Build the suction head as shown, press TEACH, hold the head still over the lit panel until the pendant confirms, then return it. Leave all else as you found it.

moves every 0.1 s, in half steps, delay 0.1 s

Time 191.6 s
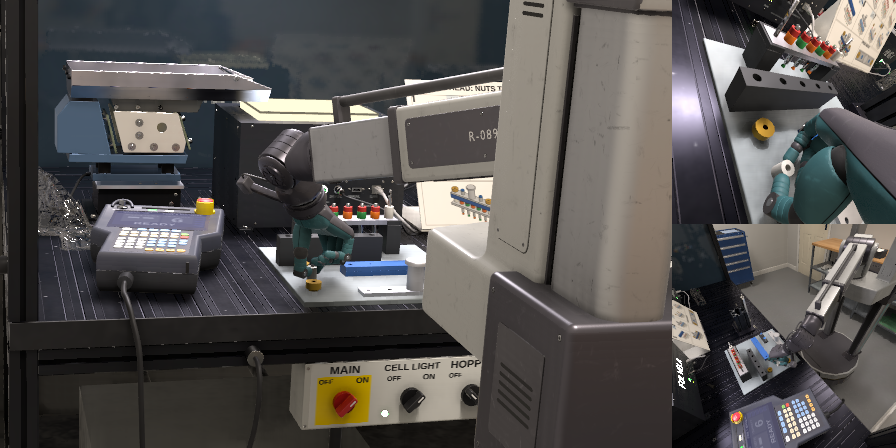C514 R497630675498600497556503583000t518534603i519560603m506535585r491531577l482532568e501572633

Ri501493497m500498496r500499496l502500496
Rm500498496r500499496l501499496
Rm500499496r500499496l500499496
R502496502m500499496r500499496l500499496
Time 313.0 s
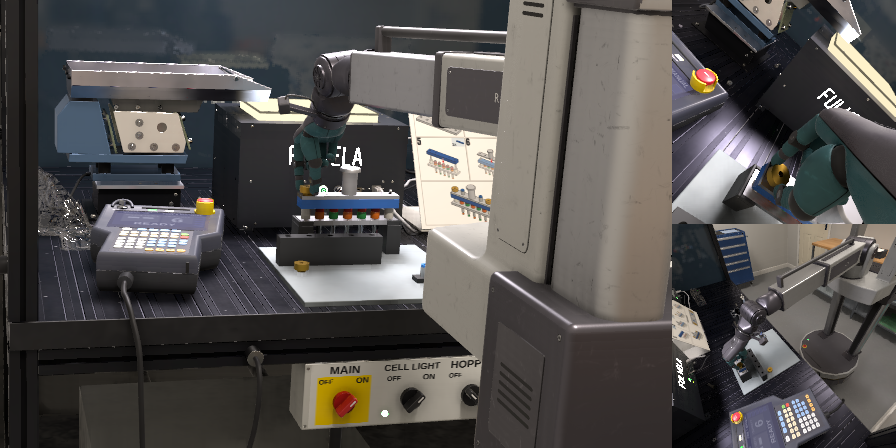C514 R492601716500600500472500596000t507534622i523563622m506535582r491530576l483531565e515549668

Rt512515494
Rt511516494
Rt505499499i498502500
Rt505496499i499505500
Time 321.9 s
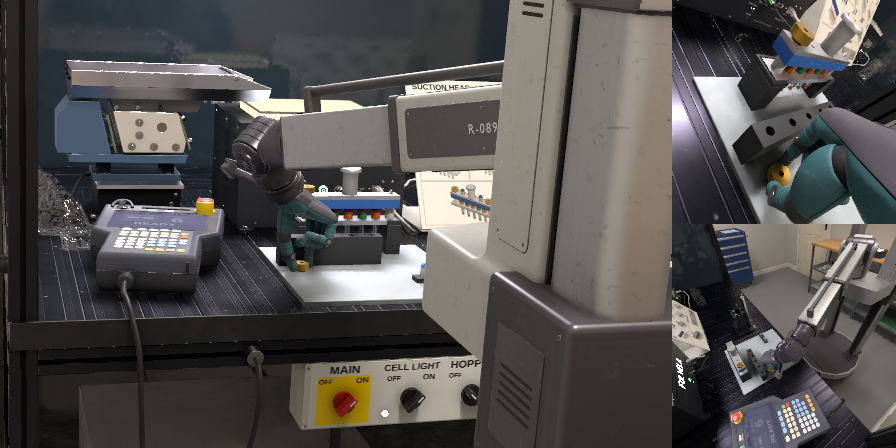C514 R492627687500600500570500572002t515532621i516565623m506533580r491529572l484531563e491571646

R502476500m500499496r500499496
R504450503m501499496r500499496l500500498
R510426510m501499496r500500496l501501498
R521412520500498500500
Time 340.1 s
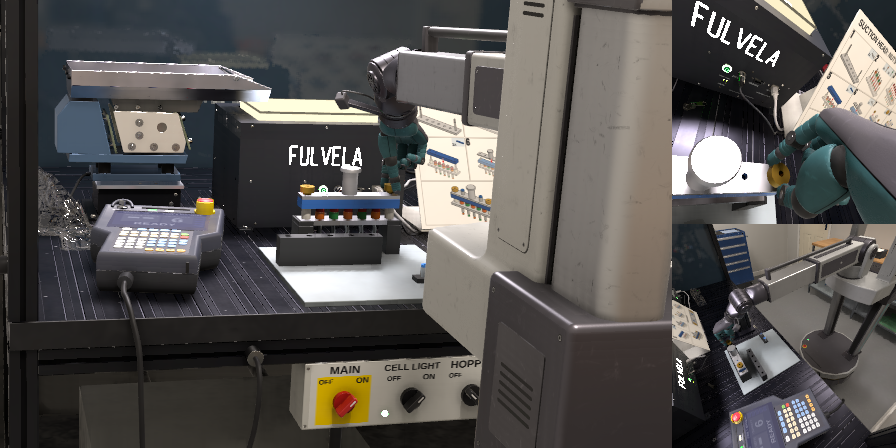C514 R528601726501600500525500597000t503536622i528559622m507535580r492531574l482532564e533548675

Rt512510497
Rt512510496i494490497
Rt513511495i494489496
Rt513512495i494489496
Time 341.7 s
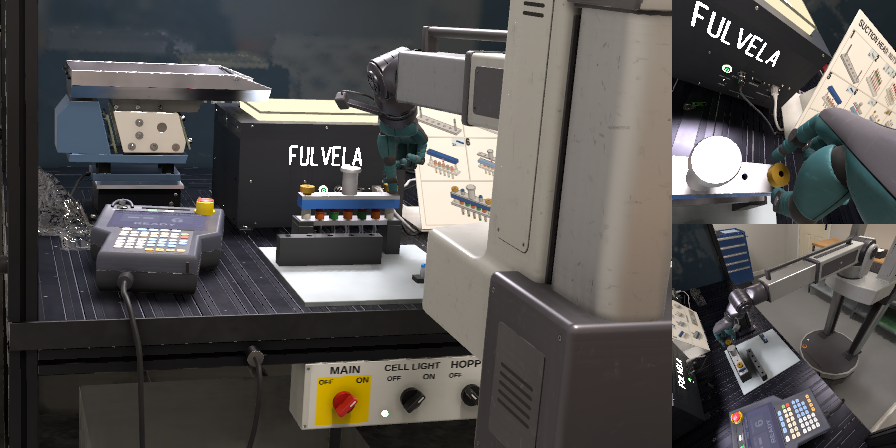C514 R528601726501600500525500597006t505530622i528566623m507535580r492531574l482532564e533548675

Rt505512498i496488497
Rt510514497i492485496
Rt512510498i494489497
Rt512510498
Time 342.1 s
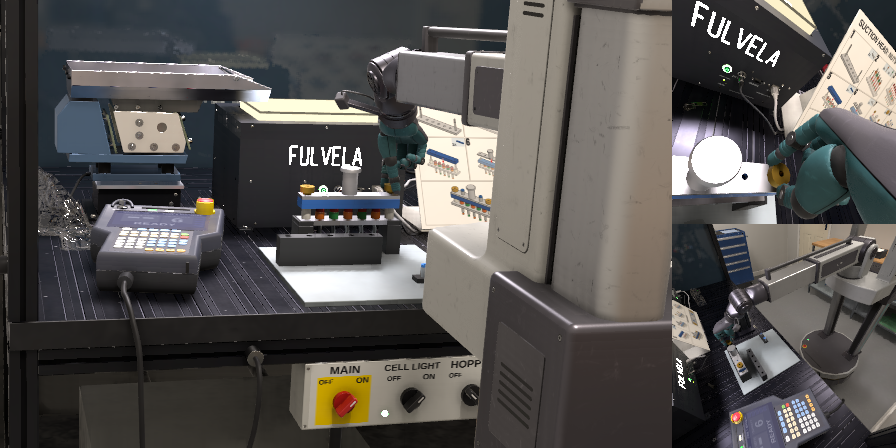C514 R528601726500600500525500597000t503536622i528559622m507535580r492531574l482532564e533548675

Rt512510497i494490497
Rt512511496
Rt513512495i493489496
Rt513513494i494488496
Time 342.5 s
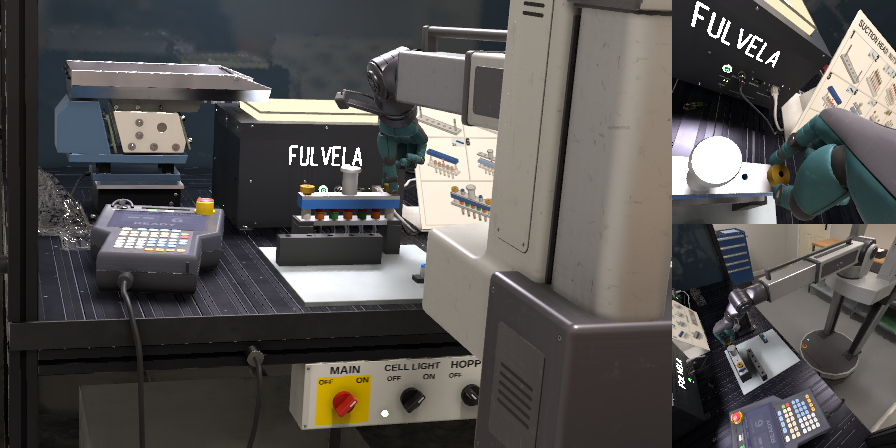C514 R528600726501600500525500597000t507534622i525562623m507535580r492531574l482532564e533548675

Ri494487496
Rt510515494
Rt507516494
Rt501500500i497501500
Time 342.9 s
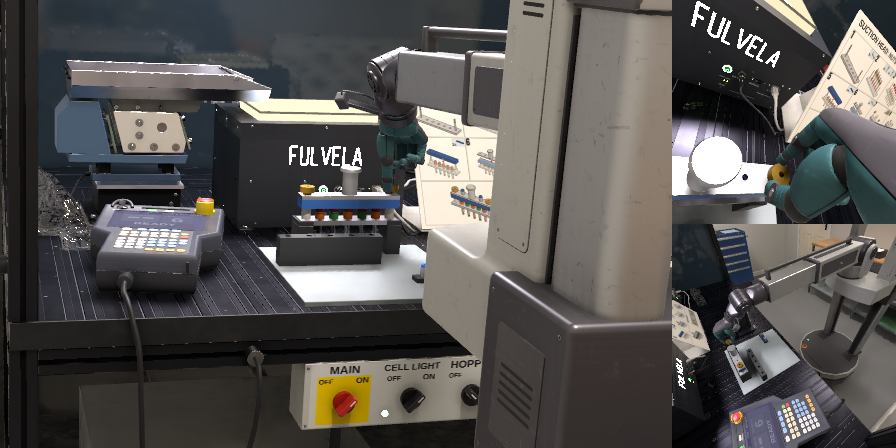C514 R528601726500600500525500597003t518532622i517565623m507535580r492531574l482532564e533548675

Rt500496500i498504500
Rt500495500i498505500
Rt497496500i502503500
Rt490499500i508500500
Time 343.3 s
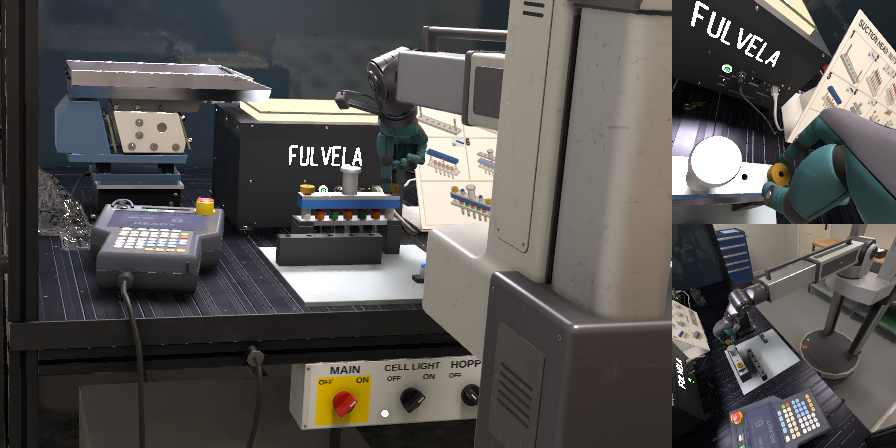C514 R528601726501600500525500597009t518528622i515569623m507535580r492531574l482532564e533548675

Rt485504499i514496499
Rt485507499i514494499
Rt492508499i507493499
Rt502511499i499490499
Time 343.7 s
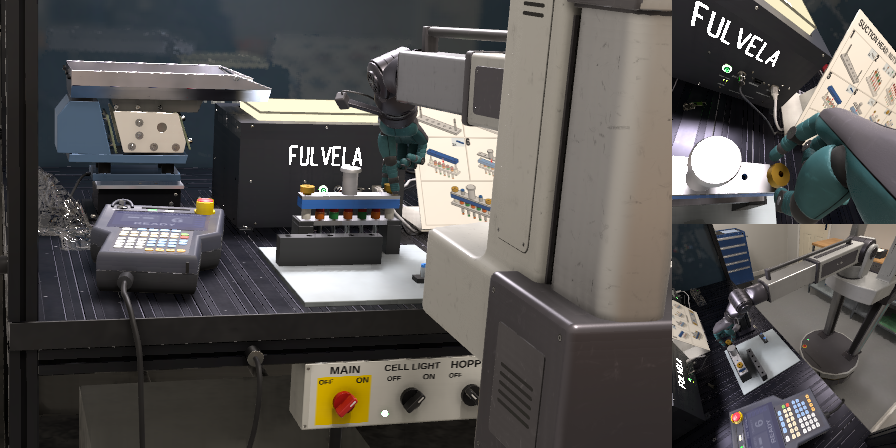C514 R528601726501600500525500597003t502532621i530565622m507535580r492531574l482532564e533548675

Rt509514498i493486497
Rt511515497i493486496
Rt512510498i494490497
Rt512510497
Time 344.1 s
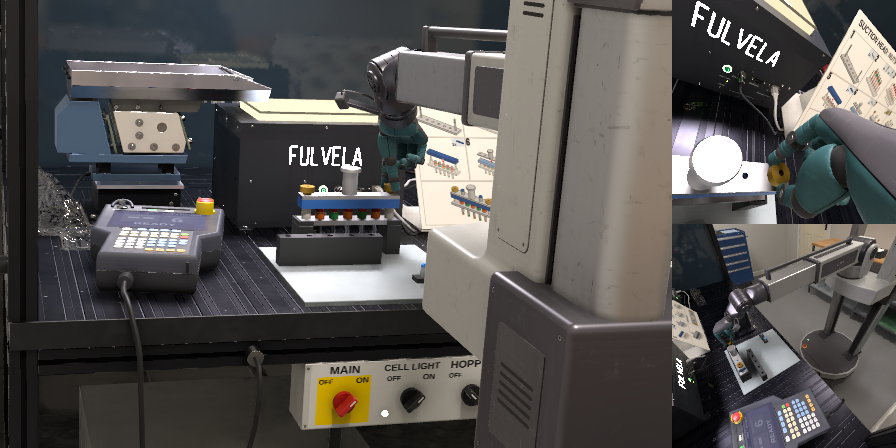C514 R528600726500600500525500597000t504537622i528559622m507536581r492531574l482532564e533548675

Rt512510496i494490497
Rt512511495i494489496
Rt512512495i494488496
Rt511514494i494487496
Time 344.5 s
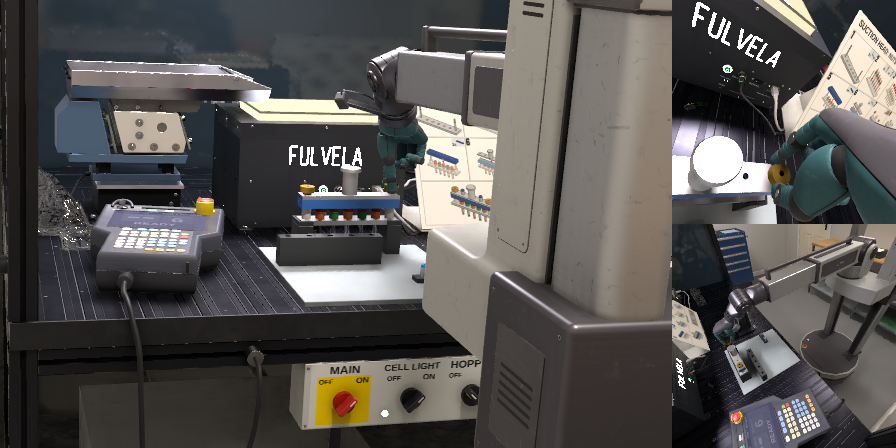C514 R528600726500600500525500597000t510534622i524562623m507535580r492531574l482532564e533548675

Rt510514494i495486496
Rt508515494
hold
Rt499497500i498503500
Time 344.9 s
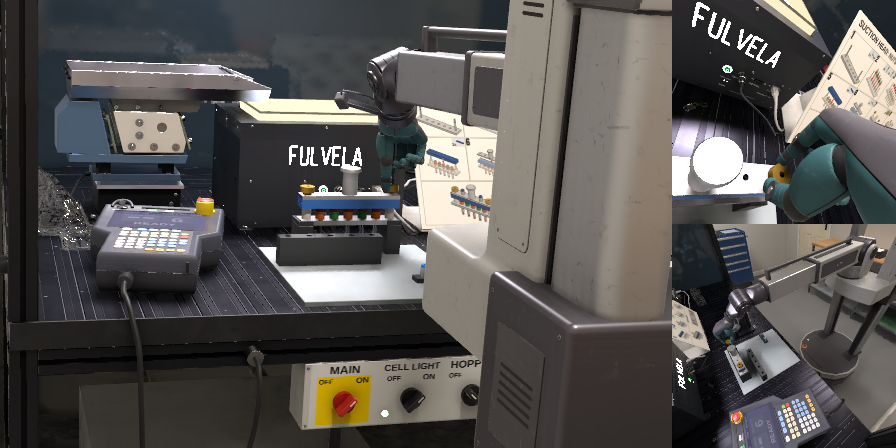C514 R528601727500600500525500597001t520533622i517565623m507535580r492531574l482532564e533548675

Rt498494500i498505500
Rt496494500i499505500
R502502500t491497500i505502500
Rt487501500i512498500
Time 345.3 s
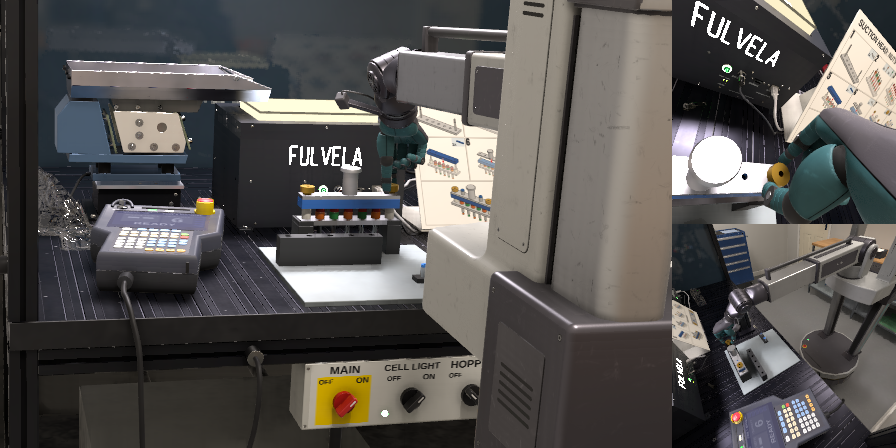C514 R528601726501600500525500597009t517528622i516569623m507535580r492531574l482532564e533548675

Rt485506500i515494500
Rt489508500i510493500
Rt498510499i502491499
Rt507513498i495487497
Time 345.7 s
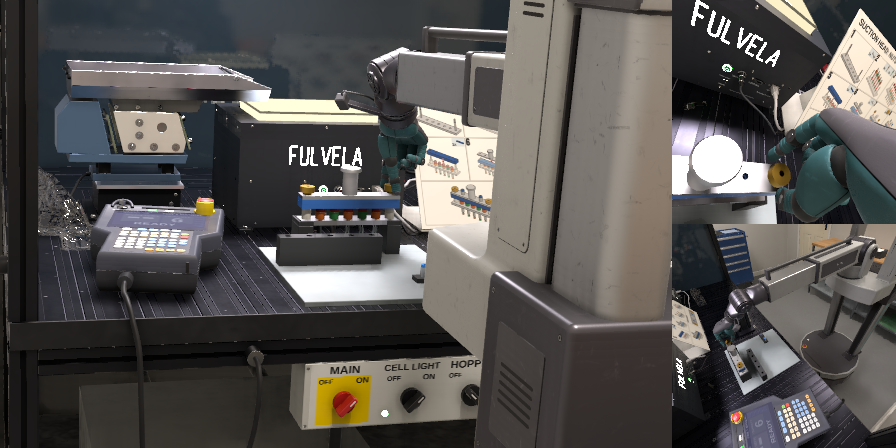C514 R528601726501600500525500597001t501534622i531563623m507535580r492531574l482532564e533549675

Rt511515497i492485496
Rt512510498i494490497
Rt512510497
Rt513511496i495490497
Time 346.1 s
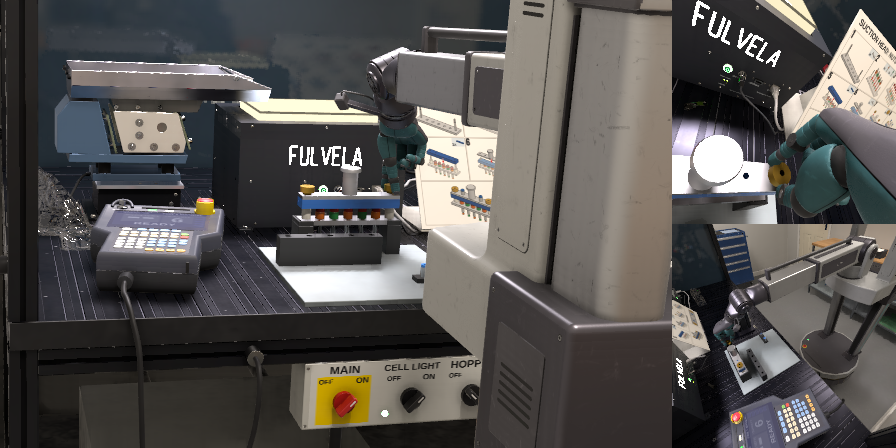C514 R528601726501600500525500597000t504536622i527559622m507536580r492531574l482532564e533548675

Ri494489496
Rt513512495i494489496
Ri494487496
Rt512514494i495486496
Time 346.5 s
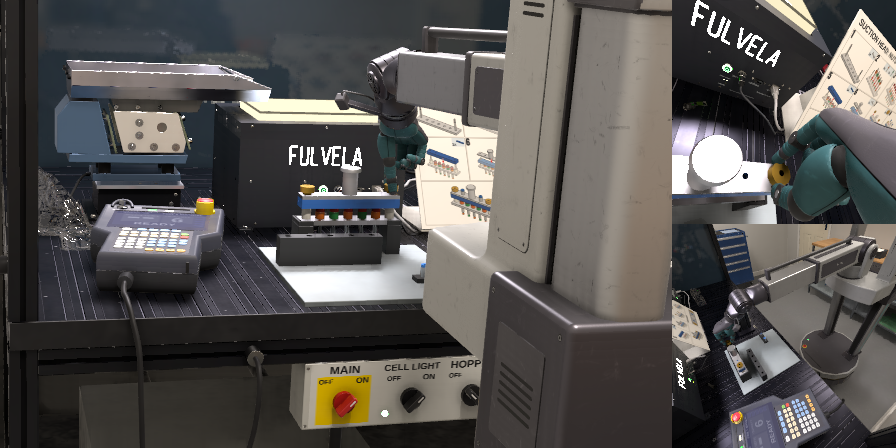C514 R528601726501600500525500597001t510533622i523563623m507535580r492531574l482532564e533548675

Ri496485496
hold
Rt503499499i498501500
Rt502495499i499504500
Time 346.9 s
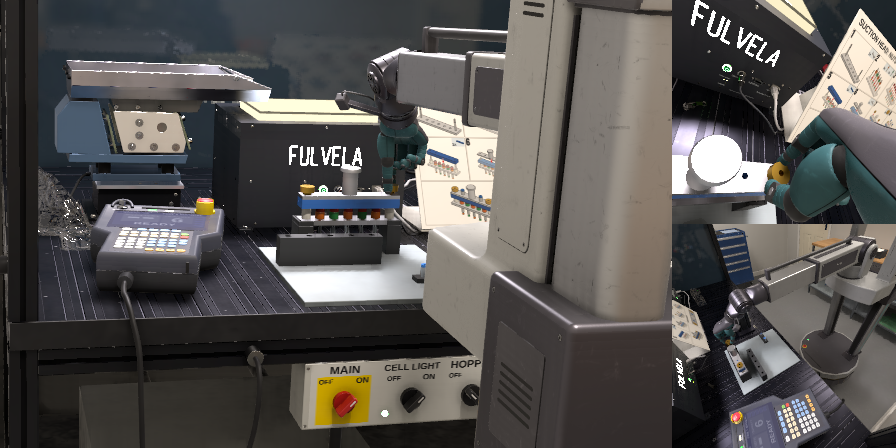C514 R528601726501600500525500597003t517533622i516566623m507535580r492531574l482532564e533549675

Rt501495500i499504500
Rt496496500i503502500
Rt489500500i510499500
Rt484504500i514496500
